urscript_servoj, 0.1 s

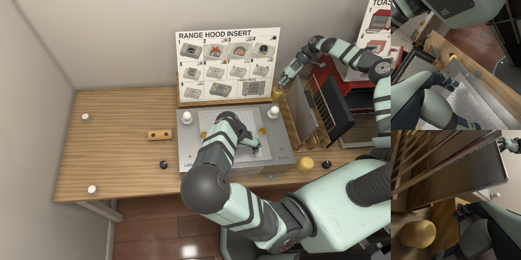R joints 115 32 31 58 11 -71 -139, 588 -258 132, 24 9 -97, -39 92 -1, 70, tips 12 -2 104, 20 80 105, 5 81 105, -8 34 55. L joints 158 35 26 128 11 -45 -101, 334 128 204, 2 8 -100, 34 94 8, 70, tips 13 2 104, 20 -80 105, 5 -81 105, -9 -34 55. Torso joints 742. Base. Camera 99 439 975, 44 -21 -87, -42 -91 1
servoj([2.0034, 0.5519, 0.5378, 1.0168, 0.1958, -1.2413, -2.4190]) # right
rq_move(32) # right
set_thumb([0.012, -0.002, 0.104]) # right
set_index([0.020, 0.080, 0.105]) # right
set_middle([0.005, 0.081, 0.105]) # right
set_ring([-0.008, 0.034, 0.055]) # right
servoj([2.7553, 0.6047, 0.4532, 2.2421, 0.1860, -0.7902, -1.7554]) # left
rq_move(33) # left
set_thumb([0.013, 0.002, 0.104]) # left
set_index([0.020, -0.080, 0.105]) # left
set_middle([0.005, -0.081, 0.105]) # left
set_ring([-0.009, -0.034, 0.055]) # left
set_torso([0.742])
set_base([0.000, 0.000, 0.0000])

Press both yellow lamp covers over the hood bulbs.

servoj([1.9520, 0.5487, 0.5441, 0.9981, 0.1706, -1.2188, -2.4237]) # right
set_index([0.020, 0.081, 0.105]) # right
servoj([2.7561, 0.6051, 0.4531, 2.2431, 0.1861, -0.7899, -1.7552]) # left
set_base([0.000, 0.000, 0.0001])
